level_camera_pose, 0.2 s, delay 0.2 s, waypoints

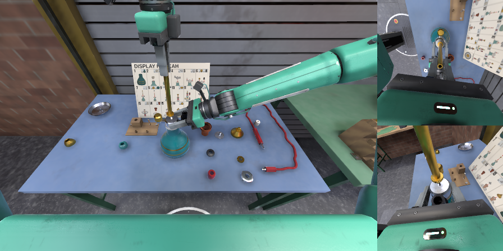R -59 355 345, -90 44 5, 6 1 100, 53. L -64 154 345, 0 100 0, 20 0 98, 14. Base. Head 0 48. Camera 543, 0 75 67, 100 0 0
R485589336410544505506501600053 L484539336500600500520500598014 B500500500 E500500

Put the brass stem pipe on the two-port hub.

R485591336411545505506501600044 L484539336500600500520500598000
